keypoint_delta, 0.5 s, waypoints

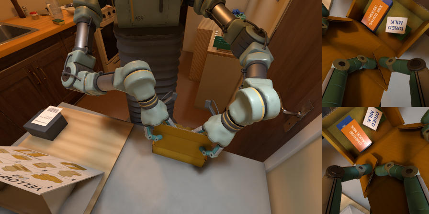R 22 461 310, 32 94 -10, 11 -14 -98, 11, tips 0 -15 141, 9 3 137, -14 9 141. L 148 461 271, -32 94 10, 65 14 75, 11, tips 0 16 140, 8 -2 137, -13 -8 141. Base. Camera 649, 2 72 70, 100 -3 0

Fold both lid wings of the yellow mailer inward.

R502503494515493481521491506t500516494i492499499m520485489 L494502495477494494485492518t500486495i492500500m520513488 B500500500
